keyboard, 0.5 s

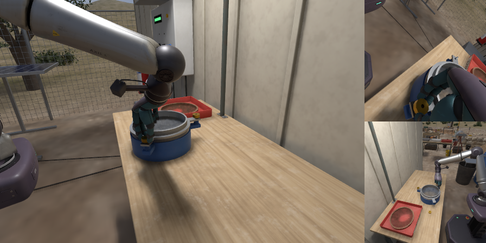R -115 261 522, -1 100 -1, -60 0 80, 18, tips 13 28 124, 24 61 126, 6 60 125, -9 40 59, -21 40 53. Base. Camera 1162, -2 39 92, 100 4 0

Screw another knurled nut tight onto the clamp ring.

> d1 e55 x15 thumb 0 1 0 ring -1 2 -2 little -1 2 -2
